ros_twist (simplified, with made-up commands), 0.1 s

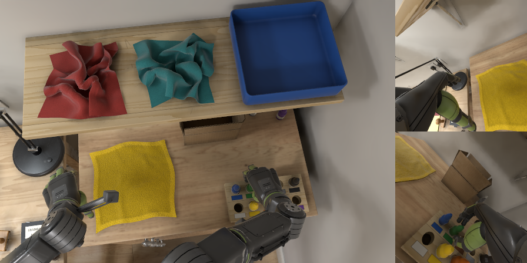R 288 -502 68, 5 -5 -100, 97 -22 6, 30, tips 15 24 124, 24 70 125, 6 70 125, -10 40 65, -22 40 58. L 482 -94 177, 0 0 -100, -100 0 0, 96, tips 15 12 123, 21 -106 124, 4 -106 125, -13 -107 122, -28 -104 102. Base. Camera 230 -273 1044, 27 -17 -95, -50 -87 1

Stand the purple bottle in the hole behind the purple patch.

right_twist: {linear: {x: 0.003, y: 0.001, z: 0.033}, angular: {x: 0.00, y: 0.00, z: 0.00}}
right_gripper: {position: 0.030}
right_thumb: {thumb_x: 0.000, thumb_y: 0.000, thumb_z: 0.000}
right_index: {index_x: 0.000, index_y: 0.000, index_z: 0.000}
right_middle: {middle_x: 0.000, middle_y: 0.000, middle_z: 0.000}
right_ring: {ring_x: 0.000, ring_y: 0.009, ring_z: 0.011}
right_little: {little_x: 0.000, little_y: 0.000, little_z: 0.000}
left_twist: {linear: {x: 0.000, y: 0.000, z: 0.000}, angular: {x: 0.00, y: 0.00, z: 0.00}}
left_gripper: {position: 0.096}
left_thumb: {thumb_x: 0.000, thumb_y: 0.000, thumb_z: 0.000}
left_index: {index_x: 0.000, index_y: 0.000, index_z: 0.000}
left_middle: {middle_x: 0.000, middle_y: 0.000, middle_z: 0.000}
left_ring: {ring_x: 0.000, ring_y: 0.000, ring_z: 0.000}
left_little: {little_x: 0.000, little_y: 0.000, little_z: 0.000}
cmd_vel: {linear: {x: 0.000, y: 0.000}, angular: {z: 0.00}}
